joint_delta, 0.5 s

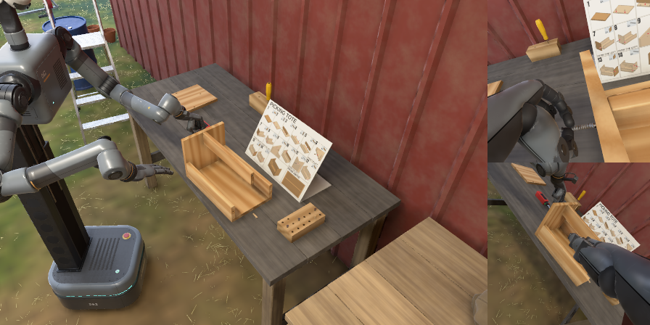R joints -3 62 4 115 86 -71 -37, 483 -349 1086, 1 0 -100, 57 82 0, 28, tips 58 103 74, 33 143 97, 6 153 102, -22 144 97. L joints 23 18 -38 84 -5 -79 102, 621 144 946, 16 -25 -96, -59 -80 11, 0, tips 17 -36 108, 24 -52 109, 6 -44 68, -13 -41 61. Torso joints 837. Base. Camera 825 -1329 2048, 0 76 -66, 100 -2 -1

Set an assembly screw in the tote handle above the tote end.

R500500501500500499501500t500500499i500500500r500500500 L518496489484508499510501t501496498i500503498m500500500r500500500 B500500500
